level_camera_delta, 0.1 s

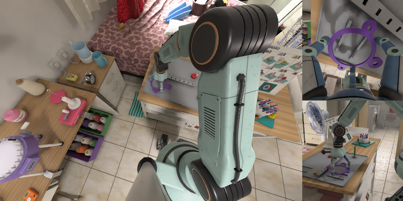R 58 649 390, 0 100 0, 93 0 -36, 117, tips 0 -68 147, 56 33 147, -57 34 147. Base. Camera 704, 0 93 36, 100 0 0

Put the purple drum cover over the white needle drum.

R500484500500500500485t500509501i488493501m510492501
